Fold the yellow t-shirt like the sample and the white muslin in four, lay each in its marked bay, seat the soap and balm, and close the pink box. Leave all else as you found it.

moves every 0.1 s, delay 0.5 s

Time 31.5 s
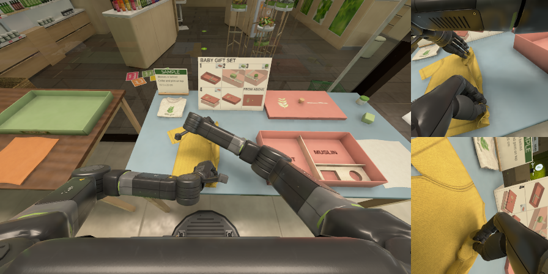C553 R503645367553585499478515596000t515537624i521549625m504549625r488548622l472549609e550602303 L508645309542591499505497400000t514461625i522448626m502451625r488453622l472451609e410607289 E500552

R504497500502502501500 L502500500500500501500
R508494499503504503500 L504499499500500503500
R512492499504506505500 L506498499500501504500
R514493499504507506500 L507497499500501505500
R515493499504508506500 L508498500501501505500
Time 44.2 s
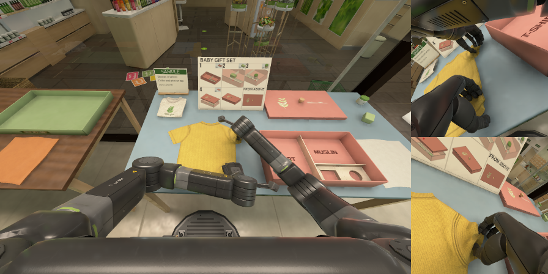C553 R545650365501600500554499584025t516535621i520572624m504579624r487576621l472578609e580614283 L529649308501600500499500400047t515484624i521423625m504422625r487422621l473420609e451608297 E500552

Lm501501501
Rt500498501 Li500500501
Ri500501500
Rt500498500
hold
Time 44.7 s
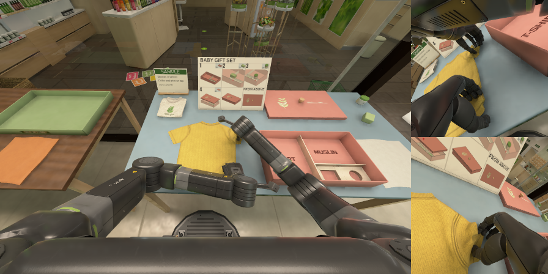C553 R545650365501600501554499584031t515529624i521573625m504577625r488570621l472573609e580614283 L529649308501600500499500400047t515484624i521423625m503423625r487422621l473420609e451608296 E500552

R499502499
L500502500
R499503499 Li500500499
L499503500
L499503499m500499500
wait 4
R500500500499499501500 L500500500500501500500m499499501
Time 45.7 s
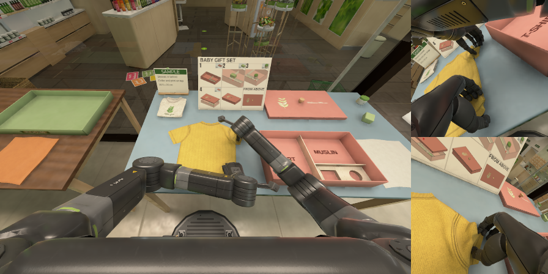C553 R545650365501600500554499584033t515527624i521574625m504576625r488570621l472572609e580614283 L529649308500600500499500400046t515484624i521423625m504424625r487422621l473420609e451608297 E500552

R500497500499497501500 L500497500500503501500i500500501
R500494500500495501500 L499494500500505501500
R499492500500494500500 L499492500499506500500
R499491500500494500500 L499492500499506500500m501501499
R499491500500494500500t500490500i500503500m500501500r500508500l500507500 L500492500500507500500i500500499
R500491500500493500500 L500492499500508500500
R500491499500491500500 L500493499500509500500
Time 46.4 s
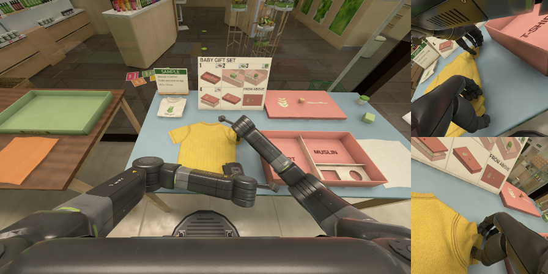C553 R545649365500600500552500585033t515527624i521574625m504576625r488570621l472572609e581614283 L529648308500600500496500400047t515484624i521423626m503422626r487422621l473420609e450607297 E500552

R500492500500490500500 L499493500500510500500
R499494500500489500500 L499494500500511500500
R499494500500488500500i500500501 L499493499500512500500
R499494499500487500500 L499493499500514500500e488488509
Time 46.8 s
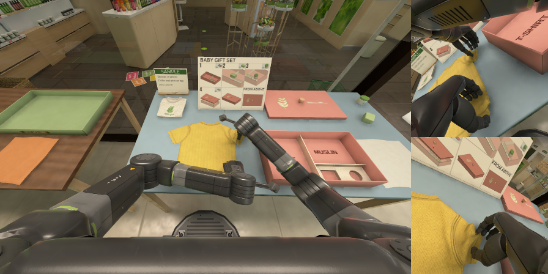C553 R545646365500600500546500589036t515525624i521575625m504576625r487572621l472574609e583613283 L529645308500600500489500401046t515484624i521423626m504423625r487422621l473420609e449606299 E500552

R499493499500485501500 L499493499500516500500e486487510
R499493500500484500500 L498494499499518499500e484487510
R499494500500483500500 L498495498499519499500e483488509
R500494500500482500500 L498494498500520500500
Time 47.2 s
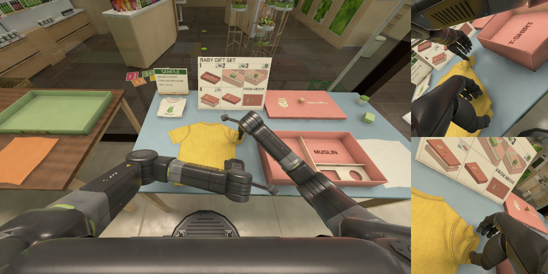C553 R545642365500600500534500594045t515517624i521577625m504577625r487578621l472579609e587611283 L529642308499600500475500403046t515484624i521423625m504423625r487422621l473420609e446603301 E500552

R500494499500481501500 L498495498500520500500
R499495499500481501500 L498496498500521500500
R499496499500481500500 L498497499499520499500
R499498499501481500500 L499497498500520499500
